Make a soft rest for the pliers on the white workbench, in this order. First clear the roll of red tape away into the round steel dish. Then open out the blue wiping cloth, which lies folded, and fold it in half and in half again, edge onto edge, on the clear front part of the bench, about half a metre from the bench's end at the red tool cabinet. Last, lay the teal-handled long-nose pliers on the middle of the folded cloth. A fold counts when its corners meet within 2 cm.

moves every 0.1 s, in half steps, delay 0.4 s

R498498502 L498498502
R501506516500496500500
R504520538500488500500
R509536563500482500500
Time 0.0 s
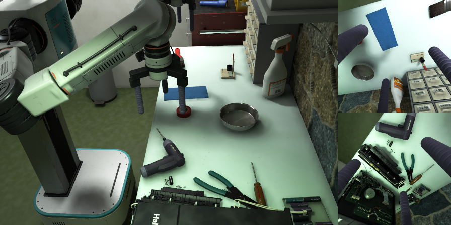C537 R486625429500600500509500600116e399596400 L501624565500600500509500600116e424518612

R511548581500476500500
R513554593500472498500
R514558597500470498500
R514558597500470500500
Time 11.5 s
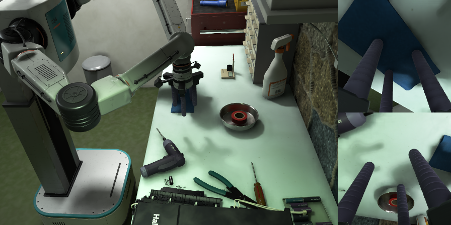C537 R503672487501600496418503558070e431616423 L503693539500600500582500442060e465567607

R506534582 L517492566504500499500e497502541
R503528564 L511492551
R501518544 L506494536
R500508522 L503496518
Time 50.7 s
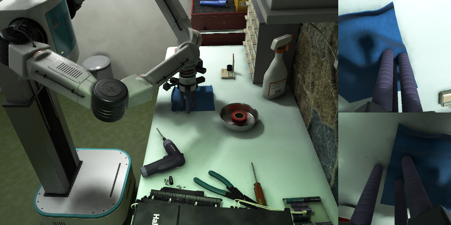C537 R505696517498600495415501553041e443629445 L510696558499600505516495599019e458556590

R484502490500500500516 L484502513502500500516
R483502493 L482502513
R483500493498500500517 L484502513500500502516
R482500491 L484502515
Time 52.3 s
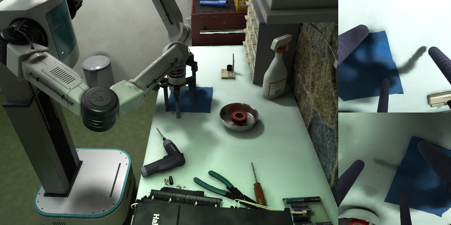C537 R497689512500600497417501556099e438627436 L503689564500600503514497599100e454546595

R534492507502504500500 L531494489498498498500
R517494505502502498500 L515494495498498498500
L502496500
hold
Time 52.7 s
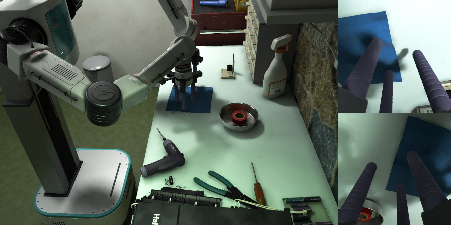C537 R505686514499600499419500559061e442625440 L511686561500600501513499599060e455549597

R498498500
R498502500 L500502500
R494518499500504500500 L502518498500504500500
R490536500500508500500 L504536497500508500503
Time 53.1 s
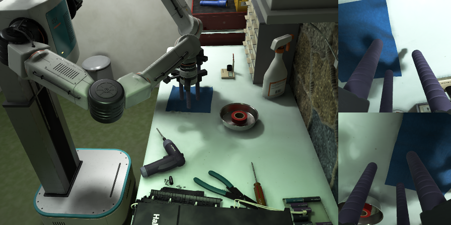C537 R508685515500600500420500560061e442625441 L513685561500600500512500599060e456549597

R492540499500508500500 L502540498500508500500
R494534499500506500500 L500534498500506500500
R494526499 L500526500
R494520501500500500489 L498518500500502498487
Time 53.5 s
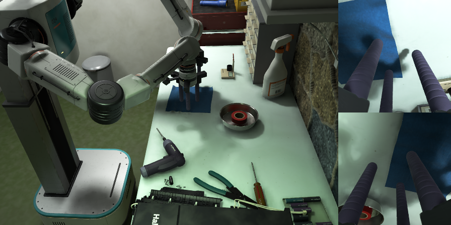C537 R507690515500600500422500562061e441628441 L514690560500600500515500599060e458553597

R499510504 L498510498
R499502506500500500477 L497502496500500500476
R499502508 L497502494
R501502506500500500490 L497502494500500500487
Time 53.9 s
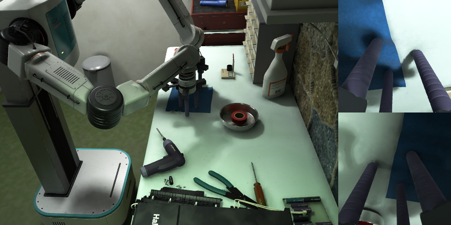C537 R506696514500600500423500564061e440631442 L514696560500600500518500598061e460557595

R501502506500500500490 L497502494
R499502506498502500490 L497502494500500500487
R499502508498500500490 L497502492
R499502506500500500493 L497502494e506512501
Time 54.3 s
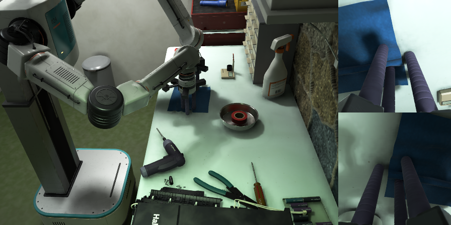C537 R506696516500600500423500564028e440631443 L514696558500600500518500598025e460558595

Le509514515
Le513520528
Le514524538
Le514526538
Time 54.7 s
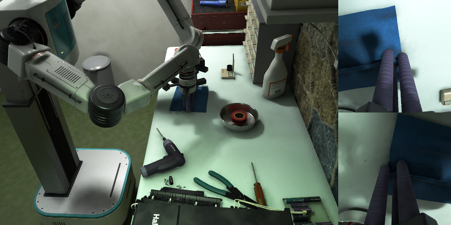C537 R507696517500600500423500564012e441631444 L514696557500600500518500598013e460558594

Le514528536
Le512528538
Le513532540
Le513536540
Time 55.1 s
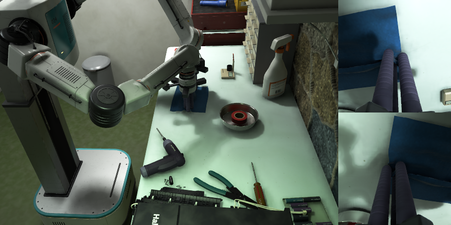C537 R507696517500600500424500564012e441632444 L514696557500600500518500598013e462561601

R498502500500500500494 L496502501500500500494e511536539
R498502502500500500494 L498502500500498500494e508528525
R498502502498500500494 L498502500500498500494
R498502500498500500495 L498502500500500500495
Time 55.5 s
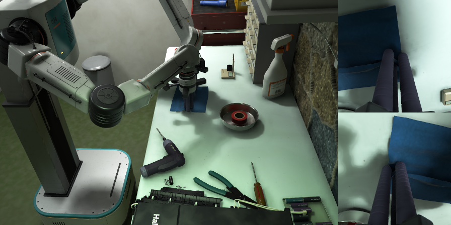C537 R507696517500600500424500564012e441632444 L514696557500600500518500598013e464566610

R498502500500500500495 L498502500500500500495
R498490500500500498495 L498492500500500498495
R498474500499500494500 L498478500499500494500
R502462500499500492500 L500464500499500492500
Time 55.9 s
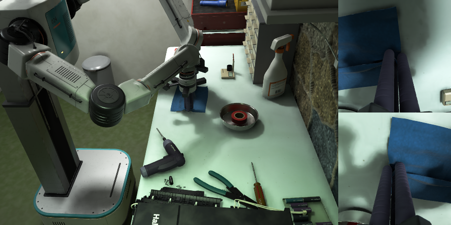C537 R507696518500600500424500564009e441631444 L514696557500600500518500598009e465568614

R504456499499500492500 L502458500499500492500
R514456498498498486490 L508458501498498488500e490476504
R524460498496496478500 L516460499499498482500e486470500
R522470498497498480500 L514472500499498484500e489476494
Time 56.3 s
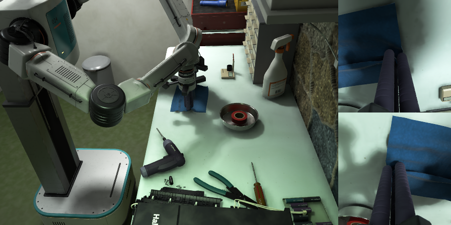C537 R507692518504600499424503564009e441629443 L514692557503600499518500598009e463564614

L506488499
hold
hold
hold
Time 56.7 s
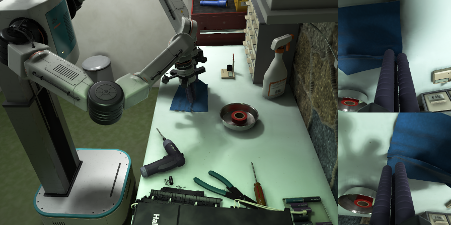C537 R511684517516599497424514563009e442626441 L517685557514599498516499599009e460556615

hold
hold
hold
hold
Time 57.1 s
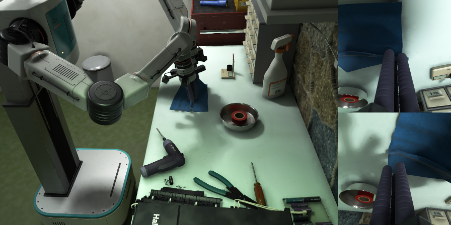C537 R512684517517599497424515563009e442626441 L517685556514599498516499599009e460556614

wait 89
R492504501501500506510 L490514502501500508500
R486512502502500512522 L482530501501500518500
R486516502502500514500 L482538501501500520500
R486516500502500514519 L486534500503500516500
R482514501503500516500 L488528500502500510500
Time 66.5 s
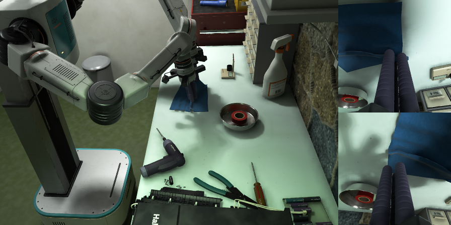C537 R511684517515599498424513563009e442626441 L516686556512599499516499599009e460557614

R484512501502500514500 L494522499500500502516
R490506502501500508500 L497510505
L499500508500500500537
L500496512
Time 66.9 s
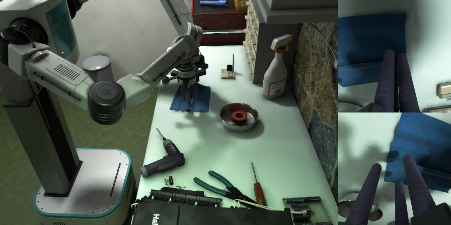C537 R508688518504600500423503563047e442627442 L514694556500600500516500599009e464566613

L500496512
hold
L498498502
Le503512506
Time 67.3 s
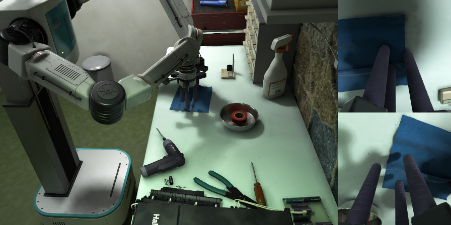C537 R507689518500600500423500563047e442628443 L514695558500600500516500599046e464567614

hold
hold
hold
L504488499500502500500
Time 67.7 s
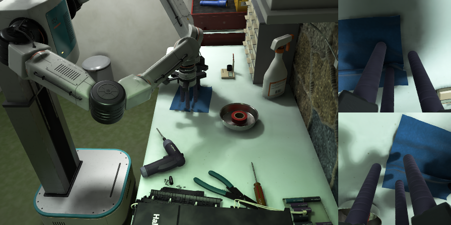C537 R507689518500600500423500563047e442628443 L514695559500600500516500599046e464567615

L510480498500506500500
L514490498
L514508498500502500500
L506520499
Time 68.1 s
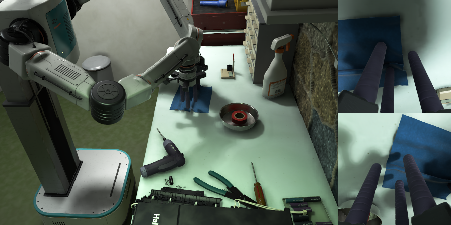C537 R507689518500600500423500563047e442628443 L514694559500600500517500599046e464567615

L502518500500500498513
L499510504
L497502507500500500524
L497502509
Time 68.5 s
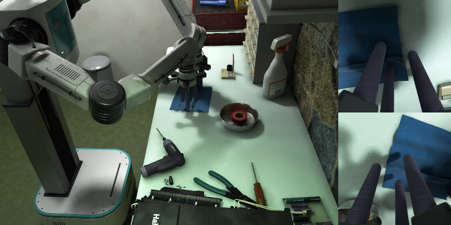C537 R507689518500600500423500563047e442628443 L517695558499600500519500598046e465569615

L499502506500500500510
R498498500 L499502508
R498500500500500500505 L499502506
R498510498500504500500
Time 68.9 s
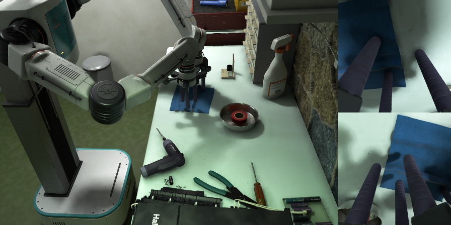C537 R507689518500600500423500563047e442628443 L517696559500600500519500598070e465570615

R499522496500506500504 L498502502500500500487
R500524498500504500500 L496502501
R498520500 L495502497502500500477
R498518500500502500500 L495502495
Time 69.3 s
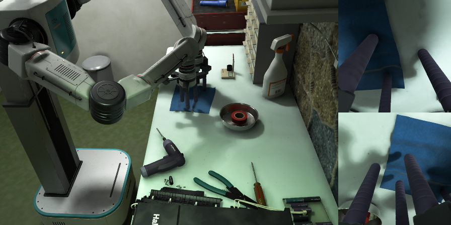C537 R507690517500600500423500564052e442628443 L518696560500600500519500598080e465570616

R500516500500502500486 L497502494500500500486
R500510502 L497502492
R499502506500500498490 L495502495500500500486
R499502508500500500490 L495502493
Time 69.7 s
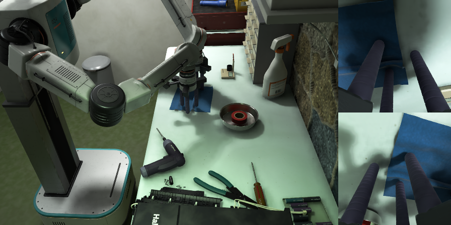C537 R507695517500600500425500566054e441631444 L517696559500600500519500598053e465570615

R499502508500500500490 L497502492502500500490
R499502508498500500490 L497502492502500500490
R499502506498500500490 L495502495500500500491
R499502506500500500490 L497502494500500500492
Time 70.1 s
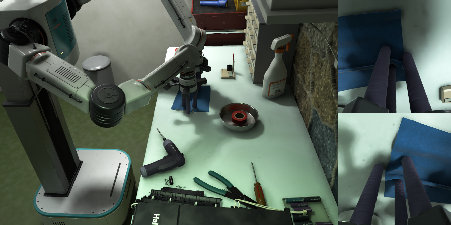C537 R507696518500600500425500566043e442632445 L517696557500600499519501598027e465570614

R499502504500500500490 L498502498500500500495
R498502500500500500490 L498502498500500500495
R498500498500500498491 L496500499500500500495
R498488498499500496495 L496490499500500498500e501502506
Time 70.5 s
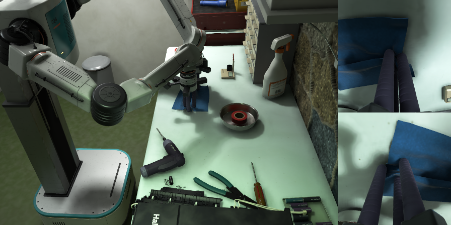C537 R508696520500600500425500566020e442632446 L517696556500600500519500598010e465570612

R500476500497500494495 L498478500499500494500
R502466502497500494495 L500470500499500494500
R504464501499500492500 L500468500499500494500
R510464498498498488500 L502470498497500494500
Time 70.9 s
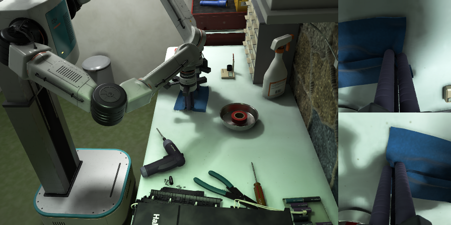C537 R508696520501600500425501566009e442631445 L517696556501600500519500598009e465569613

R518466497497496482500 L508470497496500490500
R526466498496494474500 L512468498497496480500
R532468495495492468500 L518464497497492468500e476448480
R534468494496492466500 L522462496496490462500
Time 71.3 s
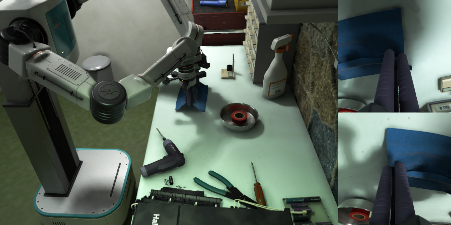C537 R509688520508600498425507566009e443628444 L517689555505600499519500598009e463564614

R536470494497492468500 L526464496496490462500
R532474495495494472500 L524470496496492466500
R528478495496494476500 L520476497497494472500
R520482499497496482500 L514480498497496480500e471474426
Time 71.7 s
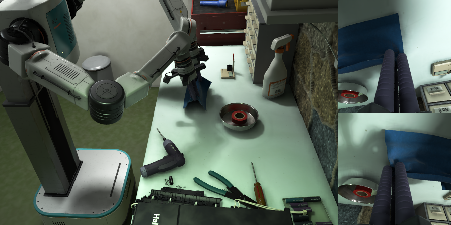C537 R516682519529596496425525561009e441626440 L522682555526596496514500599009e458552610

R508490501
R500498502499500496500
R498500502 L499500504
hold
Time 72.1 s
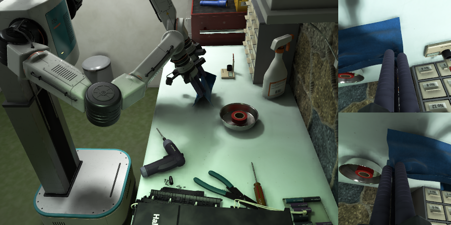C537 R523677518546589495428540557009e440626438 L526677554546589496510500600009e449541591

hold
hold
hold
hold
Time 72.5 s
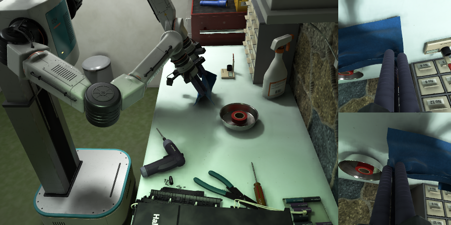C537 R523677518547588495429541557009e440626438 L527677554546588495510500600009e449541590

hold
hold
hold
L498498502500500498500
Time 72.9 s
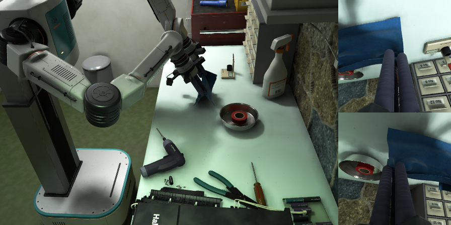C537 R523677518547588495429541557009e440626438 L526677554546588495509500600009e449541590

R500498500499500496500 L500498502499500492500e496502474
R502496500500500490500 L498498502500500488500e490500465
R500496500500500486500 L496498501500500488500
R500496500499500484500 L498498502500500486500e513510516
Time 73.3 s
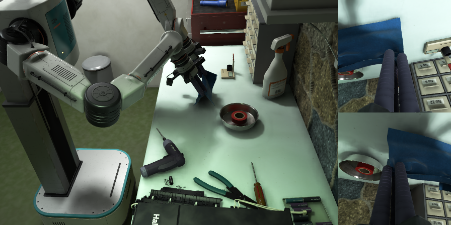C537 R523677518547588495429541557009e440626438 L527677554547588495509500600009e448540590

R502496502496500478500e487520494 L503498504499500480500
R505496503496500476500e481536497 L502498502496500476500
R504496501498500474500e477546498 L506494499496500474500
R502494500498500474500e473548496 L504492499498500474500
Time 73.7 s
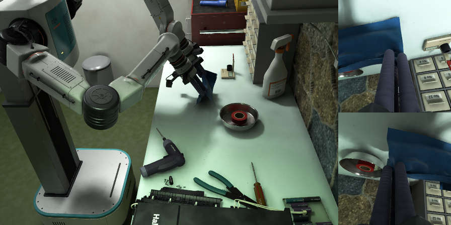C537 R523677517555583495433548557009e438628436 L527676554555583495509499600009e448540588

R502494500498500474500e474548502 L502494500498500474500
R502494500498500478500e476542504 L502492500496500476500e526536532
R500496502498500488500 Le518526521
hold
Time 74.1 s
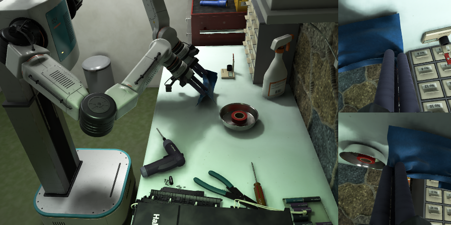C537 R525676518569572494443560556009e433636435 L528676554569572494509500600009e454546599

R498498500
hold
hold
L498498500
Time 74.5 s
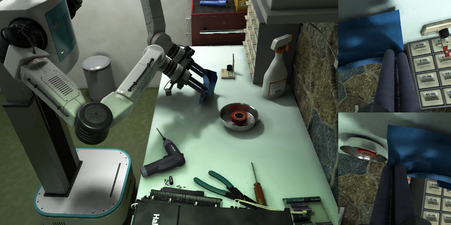C537 R525675518576564493449566555009e430641436 L529675554576564493509500600009e457550604

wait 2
L498498500
hold
R494504501e495514505 L494504501e507512507
R486518502e483534507 L484514503e516528524
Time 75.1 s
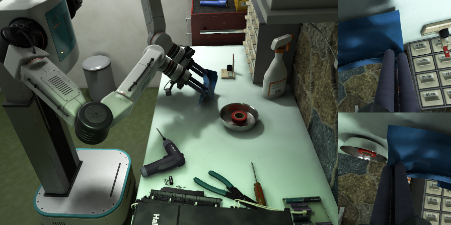C537 R525675517576564493449566555009e430641436 L529675554576565493509500600009e457550604

R478526504e475544508 L472520503e520538537
R470524505e471544507 L466516506e519538541
R462516504e469542507 L463510506e514530534
R460508503e468540505 L460506505e507516519
R458504503e474530502 L462504502e504514513
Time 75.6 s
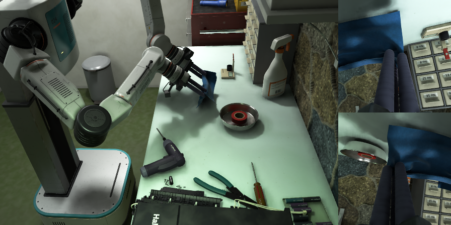C537 R523679518576565493449566555009e427647436 L526678554576565493509500600009e459554609

R460502505e482516499 L464502504e506522525
R470502503 L472502503e508526525
L486500502e504516513
Le501504504
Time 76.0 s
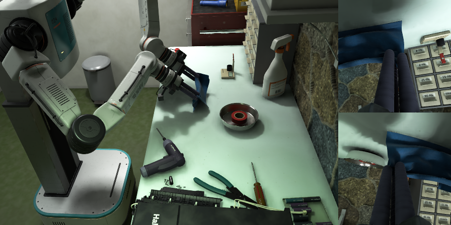C537 R514682518576564493449566555009e420655437 L517680555576564493510500600009e460558614

hold
hold
hold
hold
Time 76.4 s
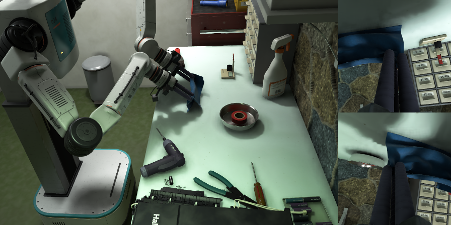C537 R511683519576564493449566555009e419655436 L514681555576565493509500600009e461560618

hold
hold
hold
R492484501502500512500 L490488502502500514500
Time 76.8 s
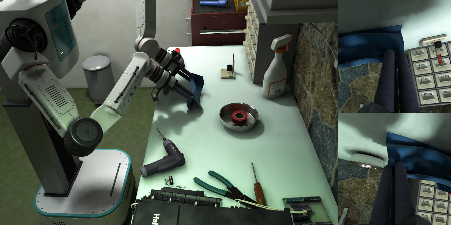C537 R511682519576564493449566555009e419655436 L514680555576565493509500600009e461560618

R484470501502500526500 L482478503505500528500
R476468502504500534500 L476476504504500536500
R472476505504500536500 L474484502502500538500
R476488504502500536500 L478492502502500536500
R484496503502500534500 L484498501504500534500
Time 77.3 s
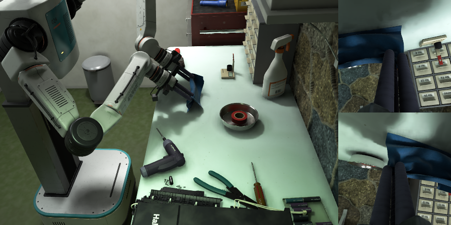C537 R510680519572569493445563555009e422652436 L513679556571570493509500600009e458554619

R486500502504500534500 L486500500503500532500e496494499
R484500501503500532500 L484500501503500530500e508518525
R484500503503500532500 L482502503503500530500e519536541
R482500503503500532490 L481500505504500534500e521546543
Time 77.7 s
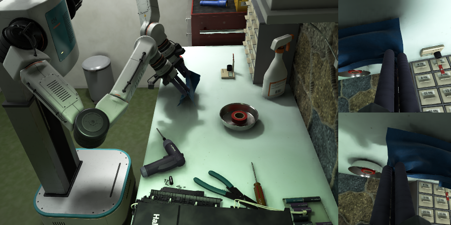C537 R505677519552585495431545556009e429646438 L508677556550586495509500600009e452544616

R480502501504500534500 L481502505504500536500e522548533
R486500500502500524500 L484502501502500524500
hold
hold
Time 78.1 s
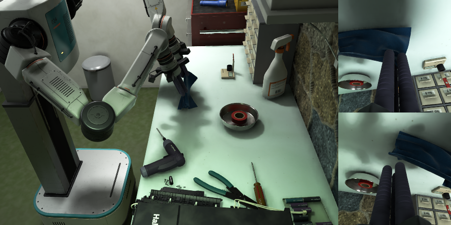C537 R502677520529596498422525557009e434641441 L505677556529596498509500600009e455550623

hold
R498498500
hold
hold
